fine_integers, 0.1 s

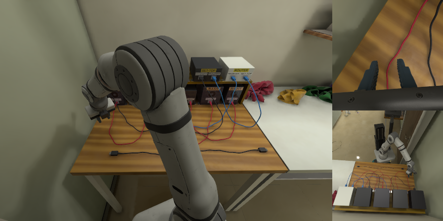R 580 232 875, 37 11 -92, 30 -95 1, 33. Base. Head -21 41. Camera 2 119 1359, 70 -27 -66, -36 -93 0
57967,23166,87495,-29943,-4604,-5969,3306,0,0,0,-3705,7147

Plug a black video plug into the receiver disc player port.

55104,22937,87825,-29156,-6976,-5696,3306,-5,0,0,-3700,7149
